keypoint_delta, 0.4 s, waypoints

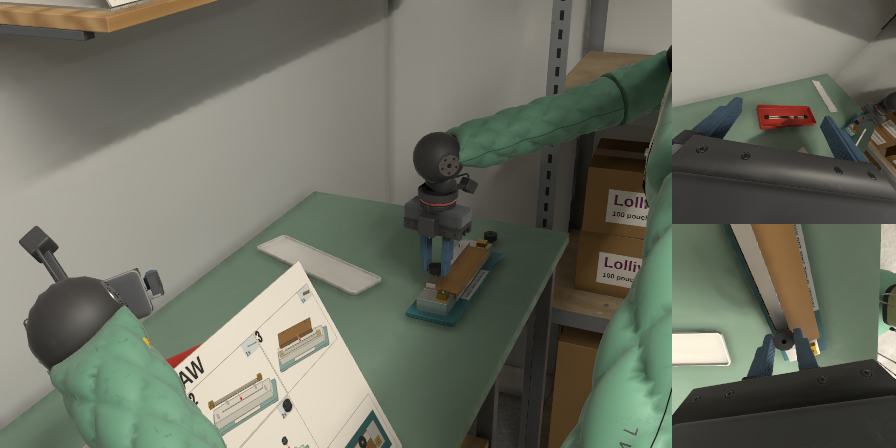R 159 693 1302, 0 100 0, 83 0 -56, 27. L -281 456 799, -20 38 90, 93 -22 30, 110. Base. Camera 1584, -1 42 91, 100 3 0

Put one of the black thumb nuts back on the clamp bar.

R501501501538500515459500482 L500500500500500501500500501 B500500500
